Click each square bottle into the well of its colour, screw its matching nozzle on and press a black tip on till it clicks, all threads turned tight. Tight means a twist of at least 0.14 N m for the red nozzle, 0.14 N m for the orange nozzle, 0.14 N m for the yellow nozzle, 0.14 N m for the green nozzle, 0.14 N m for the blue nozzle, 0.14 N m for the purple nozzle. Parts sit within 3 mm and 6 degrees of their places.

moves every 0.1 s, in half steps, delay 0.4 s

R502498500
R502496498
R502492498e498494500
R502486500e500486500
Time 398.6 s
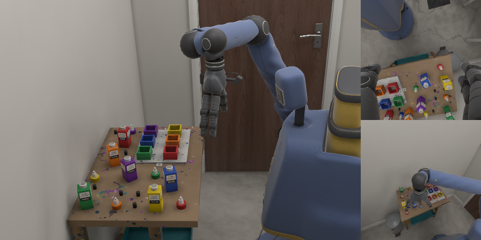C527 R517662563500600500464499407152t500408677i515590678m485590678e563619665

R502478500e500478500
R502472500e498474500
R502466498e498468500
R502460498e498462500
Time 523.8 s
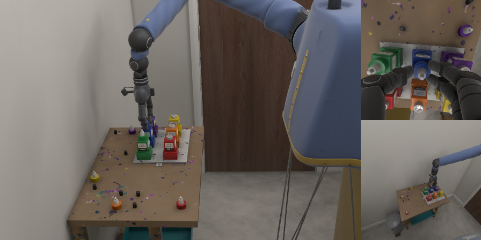C527 R447706647500600500523500597024t500476676i515523678m485522677e509574724

R501506502502600499500
R501506502501598497500e496512501
R501506502500594500500e499510503
R503506501500594500500
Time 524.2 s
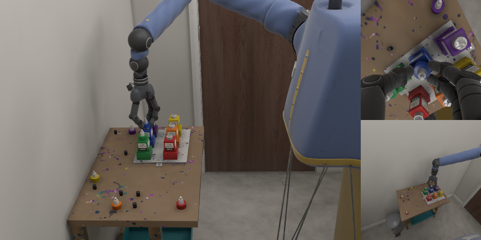C527 R447706647499600500582501557024t500476676i515523678m485522677e509578726

R503506501500598500500e501524510
R503506503500602500500
R503504501502602499500
R503504501502602499500e497524505
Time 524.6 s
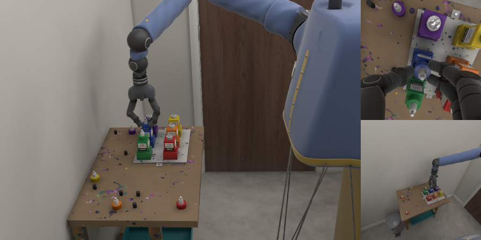C527 R447706648500600500600500491024t500476676i515523678m485523678e509581726

R504506501500600500500
R504504501500600500500e504522511
R504504501500602500500
R504506501502602499500
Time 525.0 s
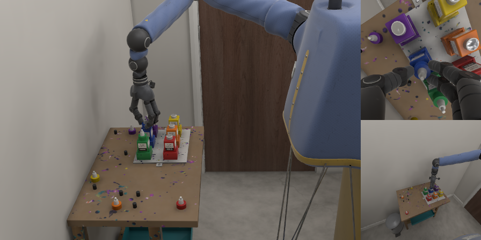C527 R447706648500600500568500427024t500476676i515523678m485523678e509585728

R504506499502602499500e501524508
R504504499500600500500
R506504498500600500500e502520508
R506506498500602500500
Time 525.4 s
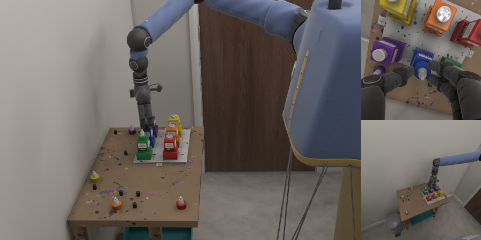C527 R447707649500600500502500400024t500476676i515523678m485523678e510589730

R503504497500602500500
R503504497500600500500e497512499
R503506497502592499500e496466489
R503504497502578499500e495438478
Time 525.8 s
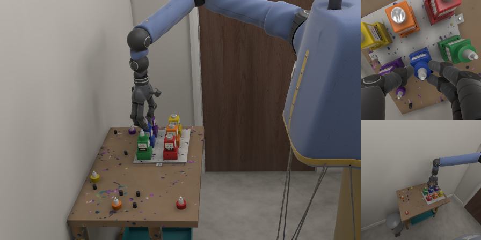C527 R447707648500600499442500419024t500476676i515523678m485523678e510591731

R503504497500546500500e500456487
R504504499500518500500
hold
hold
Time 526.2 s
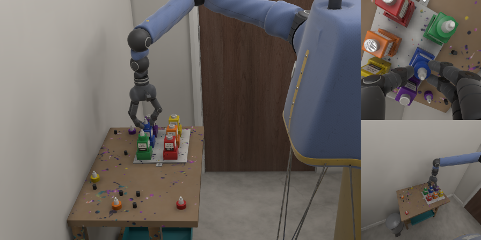C527 R448707648500600500403500474024t500476676i515523678m485523677e510590730

R502502499t500508498i500492498m500493498
R502498499500498500500t500502499i500497499m500498499
R502496499500488500500t500499500i500501500m500501500
R502494499500476500500t500498500i500503500m500503500
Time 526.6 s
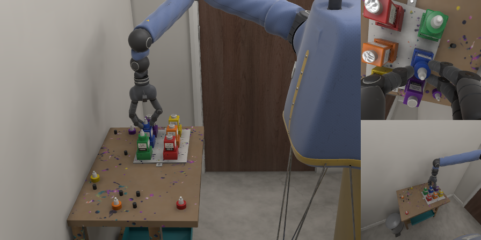C527 R448707648500600500401500488024t500476676i515523678m485523677e510584728

R502494499500462500500t500497500i500503500m500504500
R503496497500448500500m500503500e498488494
R501496497502428499500t500499500i500501500
R501496497500410500500
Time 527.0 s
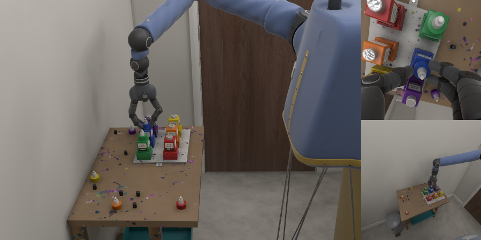C527 R448706648500600499402500480028t500474676i515525678m485524678e510584729

R502498499500402500500i500501500m500501500e500484494
R500498500500402500500t500499500
R499496498501402502500e496482487
R499496498500400500500m500501500
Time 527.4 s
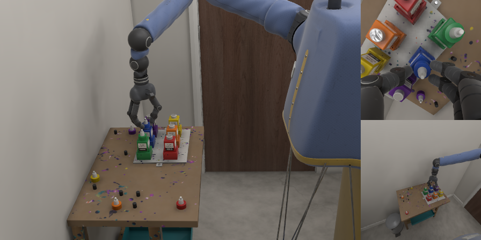C527 R447706648500600500418500442032t500472676i515527678m485527678e510581727

R499496498500400500500t500499500e499478490
R499496496500400500500
R501496497500400500500
R501498497500402500500e499480490
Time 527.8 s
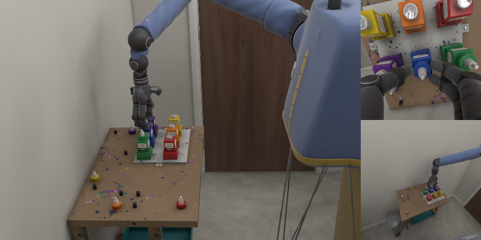C527 R447706649501600500486500401034t500471676i515528678m485527678e510576725

R499498498501402502500
R501496496501400502500
R503498495500400500500e498480486
R501496496500400500500
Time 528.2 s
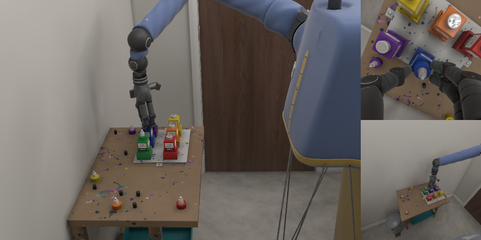C527 R447706649501600500548500412035t500470676i515528678m485528678e509573723

R501496496500400500500e497478484
R503498497500402500500
R503496495500402500500e497478484
R503498497500400500500
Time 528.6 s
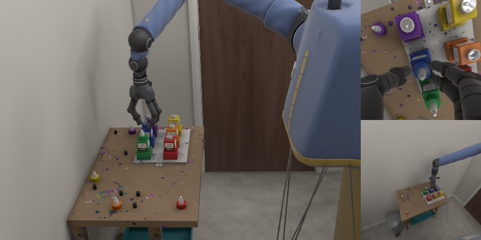C527 R446706648500600500597500475035t500470676i515528678m485528678e509566719

R503496495500400500500e498478482
R503498497500402500500
R503496497498402501500e500476481
R504496499498400501500
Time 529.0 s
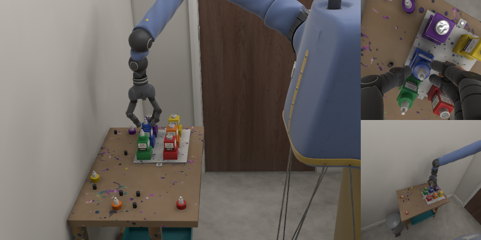C527 R447706648500600500593500537035t500470676i515528678m485528678e509562716

R504496499501400502500
R505498496500408500500e497518511
R503496497500418500500e499558542
R503498501500448500500e501554542
